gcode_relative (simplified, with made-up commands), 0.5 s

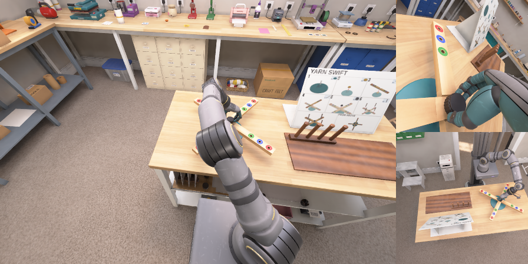R 539 83 95, 0 1 -100, 12 -99 0, 29, tips 11 17 104, 20 59 106, 4 59 105. Base. Head 8 52. Camera 14 170 644, 61 8 -79, 14 -99 0

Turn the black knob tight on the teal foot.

G91 G1 X-13.1 Y-2.2 Z33.3 A0.0 B0.0 C0.2 S40.2
M100 (thumb) -2.0 -13.8 1.2
M100 (index) 0.6 10.9 0.8
M100 (middle) 0.1 10.5 0.9
